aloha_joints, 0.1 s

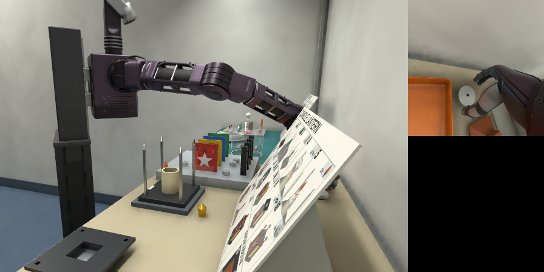R joints 90 57 -122 52 70 -61 94, 514 -573 16, 0 0 -100, 10 -99 0, 59, tips 12 4 105, 20 75 106, 6 75 105, -8 34 55, -18 33 50. Torso joints 629. Base. Camera -113 -1040 287, 46 87 -20, 89 -46 2
[1.573, 0.998, -2.133, 0.909, 1.213, -1.070, 1.633, 0.73, 0.012, 0.004, 0.105, 0.020, 0.075, 0.106, 0.006, 0.075, 0.105, -0.008, 0.034, 0.055, -0.018, 0.033, 0.050, 0.629, 0.000, 0.000, 0.000]

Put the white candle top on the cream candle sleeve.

[1.552, 0.990, -2.131, 0.896, 1.215, -1.054, 1.637, 0.73, 0.012, 0.003, 0.105, 0.020, 0.075, 0.106, 0.006, 0.076, 0.105, -0.008, 0.034, 0.055, -0.017, 0.033, 0.050, 0.629, 0.000, 0.000, 0.000]
